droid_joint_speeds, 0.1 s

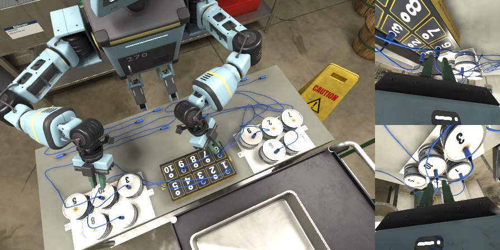R joints 112 55 -83 109 57 -90 82, 580 -332 139, 49 -27 -83, 49 87 1, 22. L joints 124 13 -103 85 69 -93 113, 604 101 113, 42 36 -83, -66 75 -1, 21. Torso joints 431. Base. Camera 825 -92 876, -41 15 -90, 37 93 -1

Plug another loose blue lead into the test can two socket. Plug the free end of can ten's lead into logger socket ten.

[-0.01, -0.21, 0.25, 0.01, 0.76, -0.27, 0.74, 0.80, 0.09, 0.31, 0.42, 0.05, 0.70, 0.04, 0.27, 0.81, 0.007, 0.000, 0.000, 0.00]
